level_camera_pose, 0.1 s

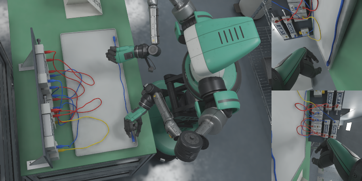R 74 1453 749, -59 58 56, -75 -15 -64, 8, tips 15 30 124, 15 64 125, 7 43 74, -10 40 66, -21 39 60. L 194 1537 379, 14 53 -84, 98 4 19, 8, tips 15 -30 124, 15 -63 126, 6 -44 74, -10 -40 66, -21 -39 59. Base. Camera 1592, 12 93 36, 99 -13 0
R518863437441558556425485436008t500500500i500500500m500500500r500500500l500500500 L548884345514553416598504519008t500500500i500500500m500500500r500500500l500500500 B500500500

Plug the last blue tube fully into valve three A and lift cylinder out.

R520869450452557567415490448009t500499500 L549884345514553416598504519008i499500500m500500499
